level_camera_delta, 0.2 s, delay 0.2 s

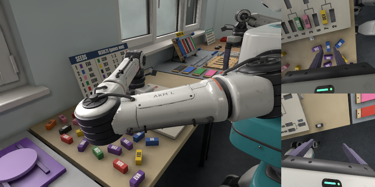R 504 313 966, 0 100 0, 84 0 54, 128. L -26 415 590, 0 100 0, 76 0 -65, 43. Base. Camera 488, -2 43 90, 100 4 0

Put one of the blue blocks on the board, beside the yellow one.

R500500500 L501506501500500500500
